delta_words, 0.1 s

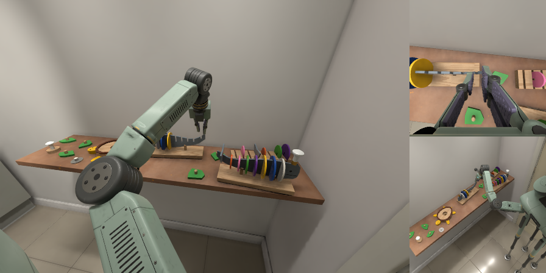R -16 264 587, 2 89 46, 100 0 -5, 16. Base. Head 30 28. Camera 428, 0 46 89, 100 0 0

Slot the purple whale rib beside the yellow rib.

R right 56 down 5 near 5 tipaway 0 B500500500
